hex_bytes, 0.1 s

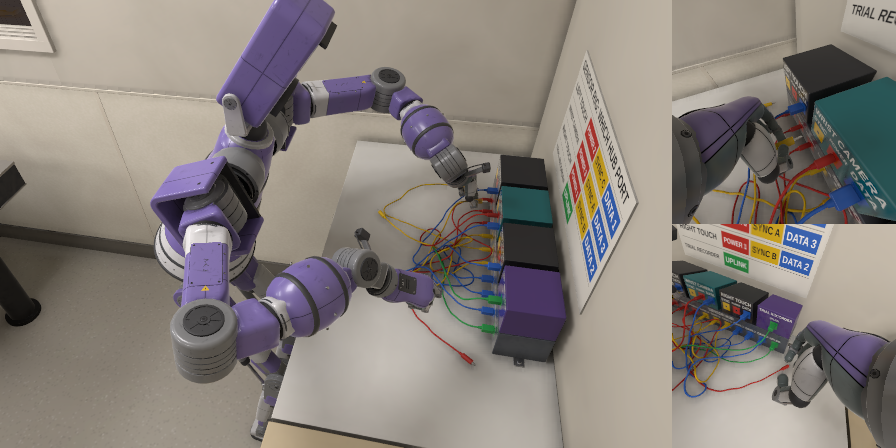R 139 848 658, 9 94 33, 99 -5 -14, 12, tips 17 28 107, 17 66 108, 7 43 74, -10 40 66. L 356 926 1035, 35 91 -21, -23 -14 -96, 0, tips 17 -36 106, 19 -56 108, 7 -45 63, -11 -43 55. Base. Camera 1041, -2 69 72, 100 3 0

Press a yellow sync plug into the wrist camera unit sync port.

800800800800800800DF7800800800800800800800800800800800800800800800800800800FFF800800800800800800800800800800800800800800800
